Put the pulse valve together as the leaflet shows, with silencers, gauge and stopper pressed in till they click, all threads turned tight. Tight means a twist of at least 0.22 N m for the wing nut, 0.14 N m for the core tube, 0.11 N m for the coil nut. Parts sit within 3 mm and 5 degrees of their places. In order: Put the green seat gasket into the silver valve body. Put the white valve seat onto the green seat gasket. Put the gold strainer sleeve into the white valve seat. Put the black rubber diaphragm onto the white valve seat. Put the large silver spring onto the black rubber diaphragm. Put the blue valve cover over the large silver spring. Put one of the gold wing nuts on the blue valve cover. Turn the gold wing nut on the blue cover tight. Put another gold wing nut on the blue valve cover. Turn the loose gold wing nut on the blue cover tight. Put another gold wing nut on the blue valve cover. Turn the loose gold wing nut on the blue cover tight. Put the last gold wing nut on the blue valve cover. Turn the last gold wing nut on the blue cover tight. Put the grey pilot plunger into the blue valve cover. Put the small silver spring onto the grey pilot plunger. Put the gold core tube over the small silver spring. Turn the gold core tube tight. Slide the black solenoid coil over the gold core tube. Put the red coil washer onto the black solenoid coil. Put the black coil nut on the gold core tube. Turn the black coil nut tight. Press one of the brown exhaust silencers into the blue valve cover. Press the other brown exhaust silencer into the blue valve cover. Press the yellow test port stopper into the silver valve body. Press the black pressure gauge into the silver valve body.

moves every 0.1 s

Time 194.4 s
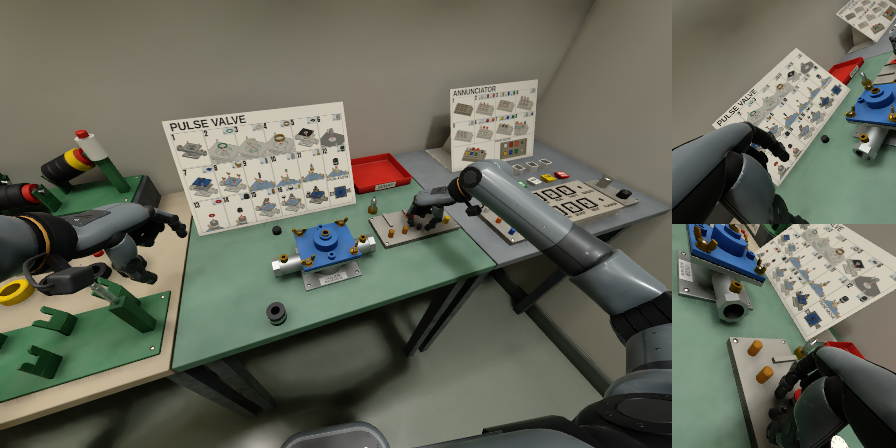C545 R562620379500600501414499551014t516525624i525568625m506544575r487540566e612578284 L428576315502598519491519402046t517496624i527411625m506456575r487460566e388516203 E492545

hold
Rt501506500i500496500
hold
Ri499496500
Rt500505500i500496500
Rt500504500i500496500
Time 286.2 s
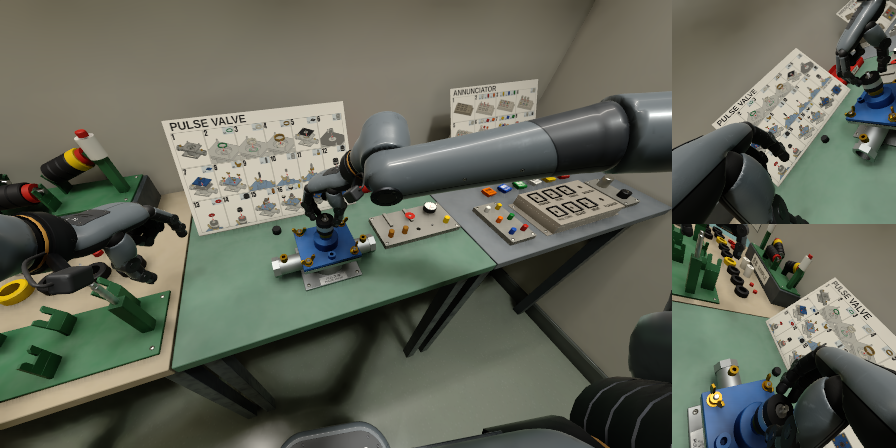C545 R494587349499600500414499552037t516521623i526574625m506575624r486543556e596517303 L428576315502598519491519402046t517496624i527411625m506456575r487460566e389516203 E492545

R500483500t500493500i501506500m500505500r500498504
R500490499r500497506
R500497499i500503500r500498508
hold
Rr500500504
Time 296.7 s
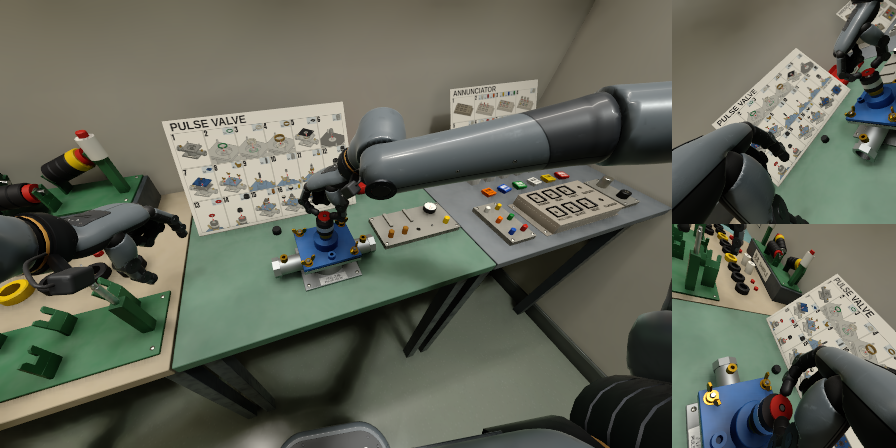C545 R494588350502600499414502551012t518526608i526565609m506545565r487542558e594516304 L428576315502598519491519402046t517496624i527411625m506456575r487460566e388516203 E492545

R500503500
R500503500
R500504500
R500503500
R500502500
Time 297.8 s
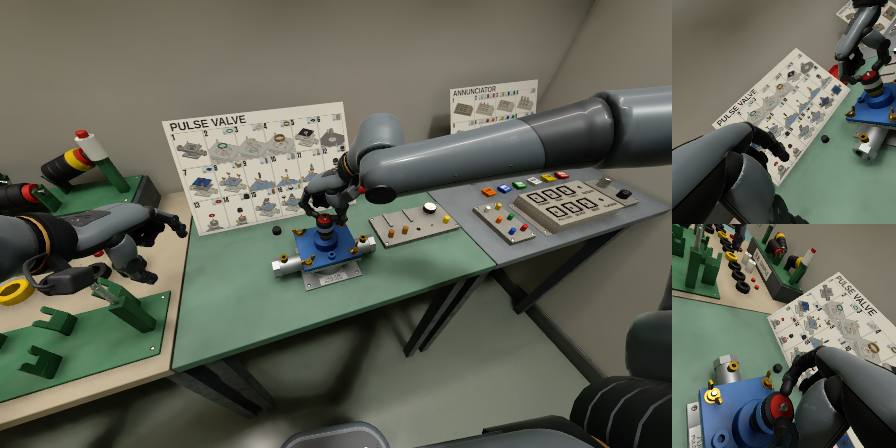C545 R494589350502600499414502551013t517526608i526565609m506545565r487542558e594517304 L428576315502598519491519402046t517496624i527411625m506456575r487460566e388516203 E492545

R500497500t500498500i500502500
R500492500t500497500i500503499
R500488500t500493500i501508500m500499504r500499503
R500491499i501508500m500500506r500499505
R500497499m500500506r500499506
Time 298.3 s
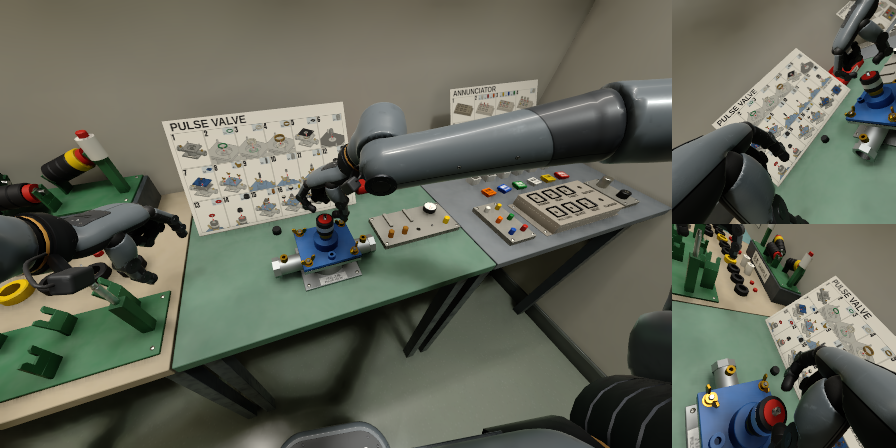C545 R494586350502600499414502551023t517519608i526573609m506544570r487541562e594516304 L428576315502598519491519402046t517496624i527411625m506456575r487460566e389516203 E492545

Ri500502500m500500505r500499505
Rm500499504
Rr500500502
Rt500499503i500504505m500500505r500500501
Rt500491511i501513513m500503521
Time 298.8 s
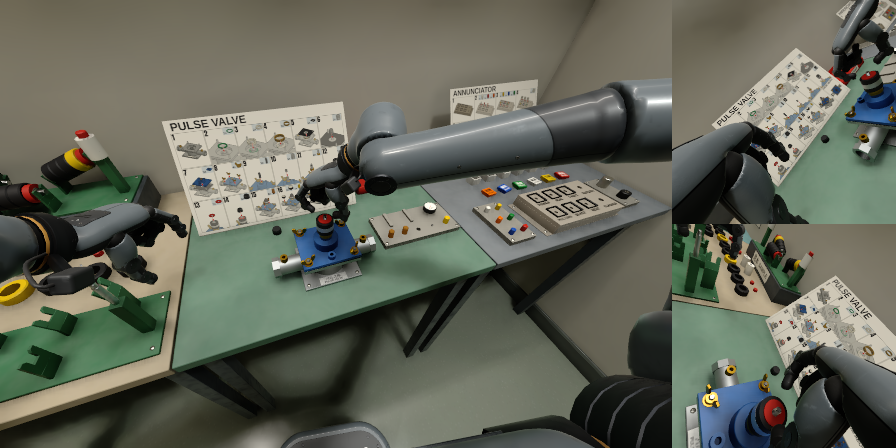C545 R494586350502600499414502551026t517517610i527576612m506543577r487540566e594516303 L428576315502598519491519402046t517496624i527411625m506456575r487460566e389516203 E492545

Rt500479515i502525515m500523542
Rt500474510i502526508m500555544
Rt500478503m500554528
Ri501507499m500538509
Rm500519500
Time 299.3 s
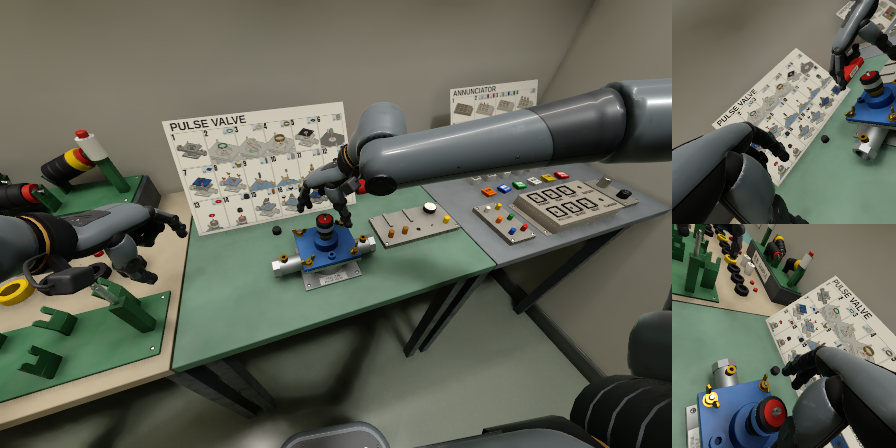C545 R494586350502600499414502551096t517488622i529606623m506600625r487540566e594516303 L428576315502598519491519402046t517496624i527411625m506456575r487460566e389516203 E492545

hold
hold
R496489503500504500500t500502501i500498501m500498500
R490479507501509500500t500508502i499492502m500491500e490488501
R480479513501513500500t500511501i499489501m500489499e480487507
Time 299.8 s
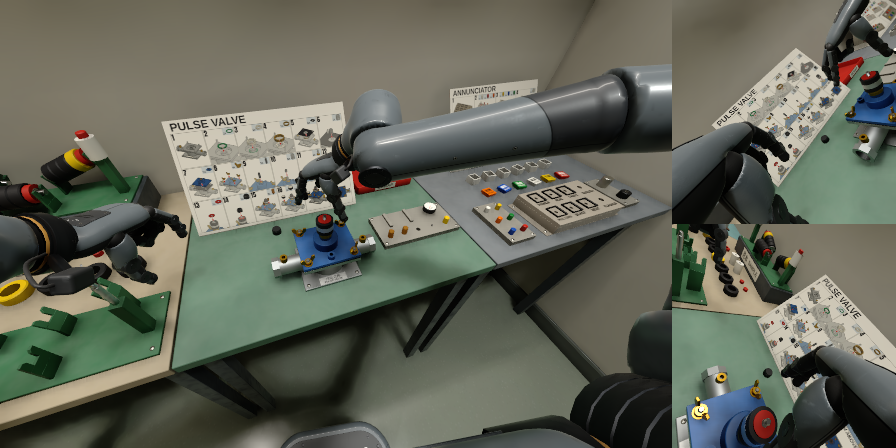C545 R491580352502600500419502559093t517491623i528600625m506601625r487540566e592513304 L428576315502598519491519402046t517496624i527411625m506456575r487460566e388516203 E492545

R471485519501515500500t500513501i499489500m500489500e470491514
R465499523500516500500i499493499m500488500e462497520
R463513526500516501500i499493499m500488500e458503522
R464522525501516501500t500504499i499489500m500488500
R466526523501517500500t500509500i499489500m500488500
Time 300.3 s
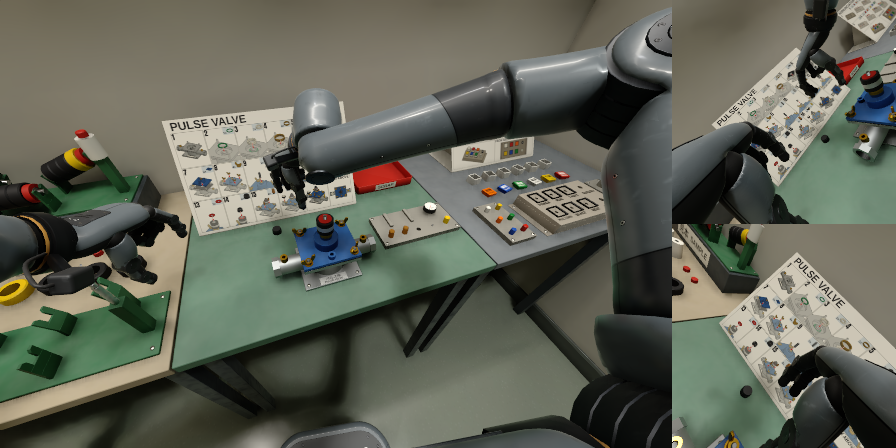C545 R472584365501600499440502580063t517504624i527584625m506583625r487540566e572513313 L428576315502598519491519402046t517496624i527411625m506456575r487460566e389516203 E492545

R469530521501517500500t500511500i499489500m500495500
R471534519502517501500t500509500i500495500m500495500
R475539517502517501500t500503500i500499500m500499500
R480543514501517501500t500506499i500495499m500493499r500500499e462525509
R485544511501516501500t500500499i500498500m500499500r500500501
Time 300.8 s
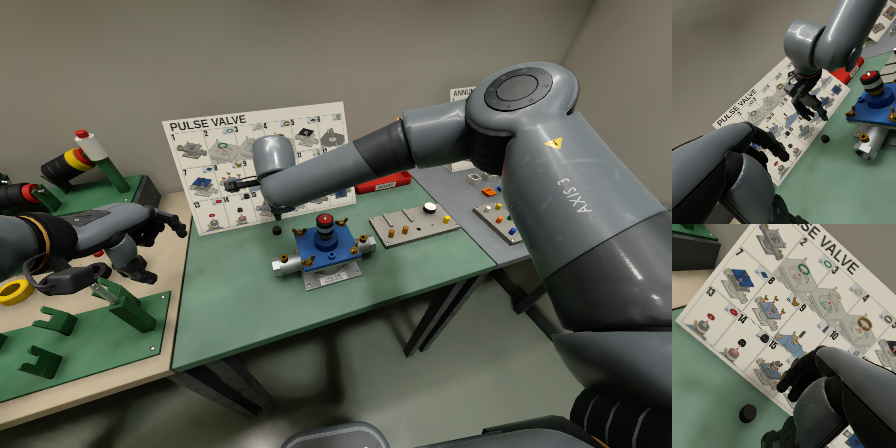C545 R459604374501600499468501595043t517516624i526576624m506575624r487540566e550524320 L428576315502598519491519402046t517496624i527411625m506456575r487460566e389516203 E492545

R487543509501515500500t500501500i500499500m500499500
R491536506501512500500t500501500m500502500r500500501
R493526504501509501500m500501500
R497515503501505501500
hold
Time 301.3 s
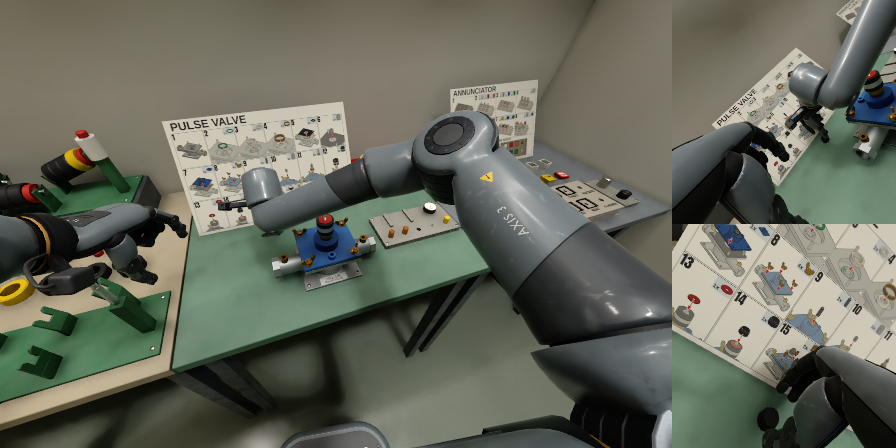C545 R455618377500600500485500599042t517517623i526576625m506576624r487540567e539536322 L428577315502598519491519402046t517496624i527411625m506456575r487460566e389516203 E492545

hold
hold
R500505500
R500511501e495505500
R500515501e494507500
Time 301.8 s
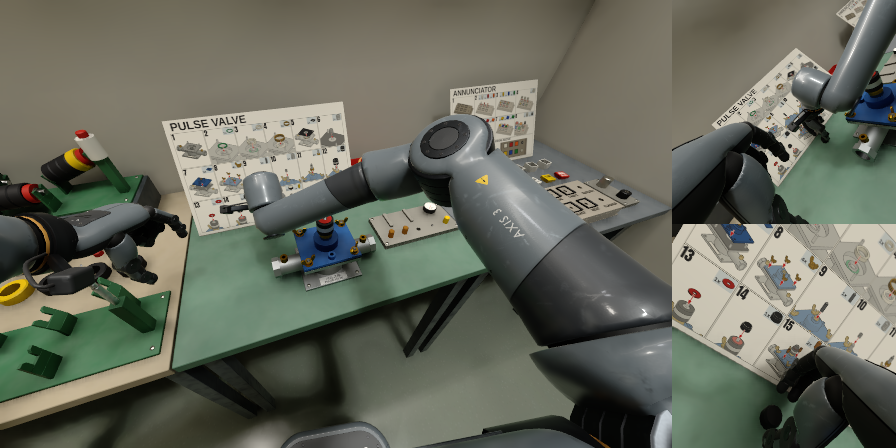C545 R455621377500600500484500599042t517517623i526576625m506576624r487540567e538537322 L428576315502598519491519402046t517496624i527411625m506456575r487460566e389516203 E492545

R500514501e495507500
R500512500
R500509500
hold
hold
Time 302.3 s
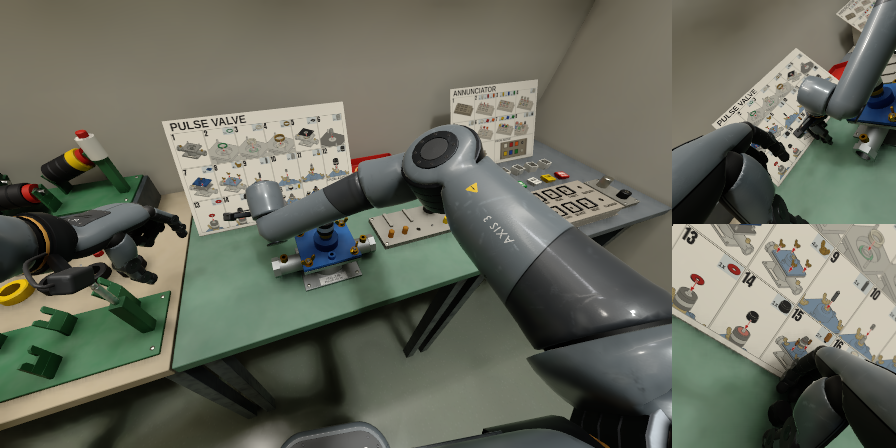C545 R455626377500600500484499599042t517517623i526576625m506576624r487540567e536540322 L428576315502598519491519402046t517496624i527411625m506456575r487460566e389516203 E492545

R501500500
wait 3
Rt500506500i499494500m500495500
Rt500511500i499489500m500489500
Rt500512500i499488500m500488500
Rt500509500i499494500m500495500
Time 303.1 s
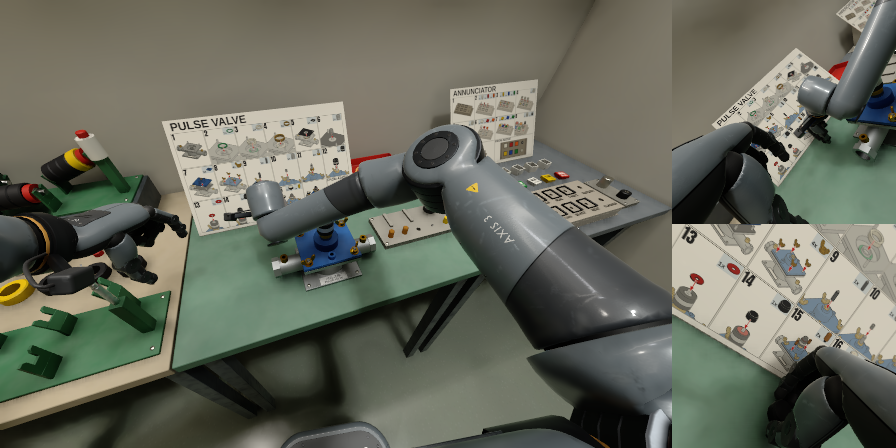C545 R455626377500600500484499599023t517526624i525566625m506566625r487540567e537540322 L428576315502598519491519402046t517496624i527411625m506456575r487460566e389516203 E492545

Rt499500500i500496500m500496500
Rt500503499i500498499m500498499r500500499
Rt501508497i500495498m500495498r500500497
Rt502513496i500495498m500495497
Rm500495498r500500497
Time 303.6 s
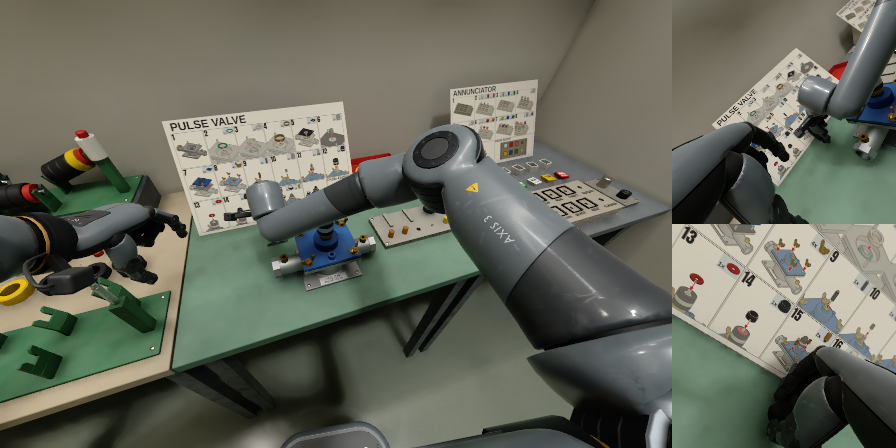C545 R455626377500600500484499599020t517528623i525564624m506565624r487540564e537540322 L428576315502598519491519402046t517496624i527411625m506456575r487460566e389516203 E492545

Rt501512497i500494499m500494498r500500497
Rt500507499i500496499m500495499r500500497
Rr500500497
Rr500500497
R500499500
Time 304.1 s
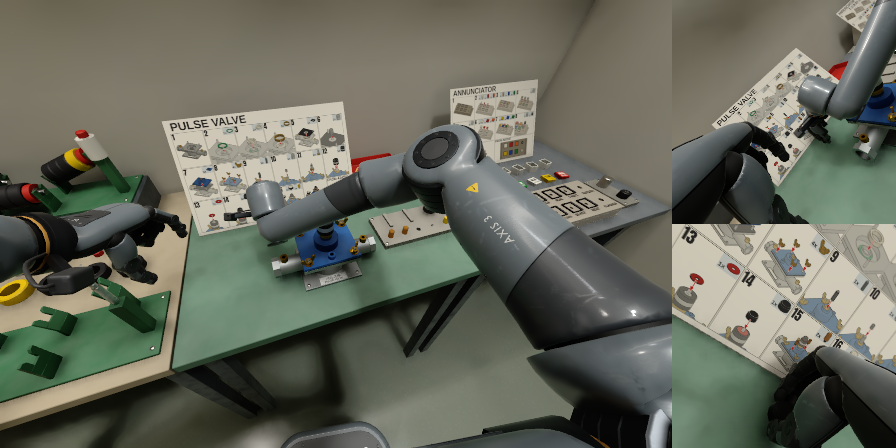C545 R455626377500600500484499599021t517527623i525564624m506564624r487540560e537540322 L428576315502598519491519402046t517496624i527411625m506456575r487460566e389516203 E492545

R500496500t501509498r500501497
R502490498499498500500
R506482495499495500500
R512473492500491500500r500501499
R518465488500487500500
